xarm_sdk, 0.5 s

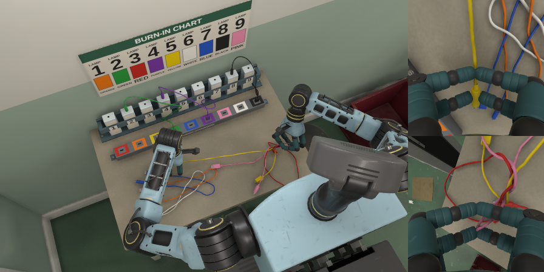R 337 -158 866, -44 27 -86, 87 38 -33, 0, tips 19 -4 109, 19 6 110, -19 7 110, -19 -5 109. L 445 238 846, 0 0 -100, -94 33 0, 0, tips 19 5 108, 19 -7 109, -19 -11 108, -19 11 108. Base. Camera -32 303 2125, 39 -14 -91, -37 -93 -1
right.set_servo_cartesian([336.6, -158.4, 865.5, -159.3, -23.4, 104.9])
right.set_gripper_position(0)
right.move_thumb(18.6, -4.3, 109.3)
right.move_index(18.6, 5.9, 110.3)
right.move_middle(-18.6, 6.7, 110.0)
right.move_ring(-18.6, -4.9, 109.0)
left.set_servo_cartesian([445.2, 238.5, 845.6, 179.9, 0.1, -109.4])
left.set_gripper_position(0)
left.move_thumb(18.6, 5.2, 107.9)
left.move_index(18.6, -7.2, 108.8)
left.move_middle(-18.6, -11.4, 107.6)
left.move_ring(-18.6, 10.7, 107.7)
base.move(0.0, 0.0, 0.0)

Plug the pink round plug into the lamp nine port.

right.set_servo_cartesian([336.7, -158.7, 865.6, -159.2, -23.3, 104.9])
right.move_thumb(18.6, 2.4, 103.9)
right.move_index(18.6, -5.4, 101.1)
right.move_middle(-18.6, -4.3, 101.5)
right.move_ring(-18.6, 4.4, 101.5)
left.set_servo_cartesian([445.2, 238.8, 845.6, 179.9, 0.0, -109.4])
left.move_thumb(18.6, 1.7, 105.3)
left.move_index(18.6, 0.4, 103.3)
left.move_middle(-18.6, -4.8, 103.9)
left.move_ring(-18.6, 4.5, 103.8)
